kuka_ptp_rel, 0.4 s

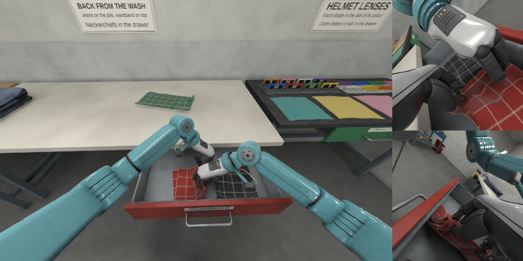R joints 48 29 -50 102 77 -66 -44, 442 -27 768, 0 19 -98, -2 98 19, 0, tips 15 44 122, 25 54 125, 4 54 124. L joints 63 3 -50 69 59 -81 -43, 535 -24 768, -1 15 -99, -2 99 15, 0, tips 18 -42 123, 25 -56 125, 5 -56 124. Torso joints 216. Base. Head 0 42. Camera 191 0 1276, 74 0 -67, 0 -100 0

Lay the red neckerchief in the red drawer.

R: PTP_REL {A1 -1.53, A2 0.95, A3 0.92, A4 -1.04, A5 2.00, A6 1.28, A7 -3.40}
L: PTP_REL {A1 0.47, A2 -1.80, A3 -1.00, A4 -2.76, A5 -1.05, A6 0.69, A7 -0.12}
